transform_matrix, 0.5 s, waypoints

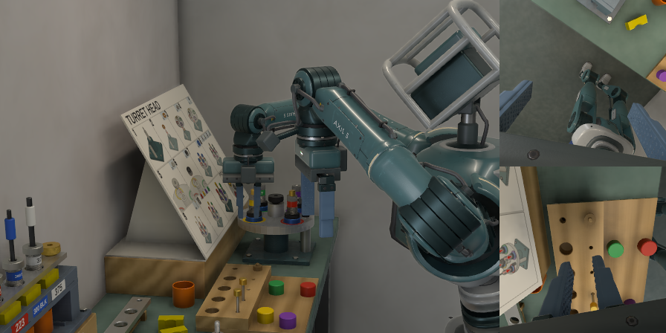R 478 -139 1159, 1 0 -100, -98 -18 -1, 23. L 279 320 1294, -1 0 -100, 34 -94 0, 110. Base. Camera 152 1551 1670, 18 -96 -23, -98 -18 -1
right matrix: 0.183 -0.983 0.008 0.478 -0.983 -0.183 -0.004 -0.139 0.005 -0.007 -1.000 1.159; gripper: 0.023
left matrix: 0.941 0.339 -0.006 0.279 0.339 -0.941 0.003 0.320 -0.004 -0.004 -1.000 1.294; gripper: 0.110
base: 0.000 0.000 0.000

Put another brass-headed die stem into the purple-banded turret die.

right matrix: 0.183 -0.983 0.009 0.461 -0.983 -0.183 0.001 0.006 0.001 -0.009 -1.000 1.118
left matrix: 0.941 0.339 -0.005 0.279 0.339 -0.941 0.002 0.320 -0.004 -0.004 -1.000 1.294
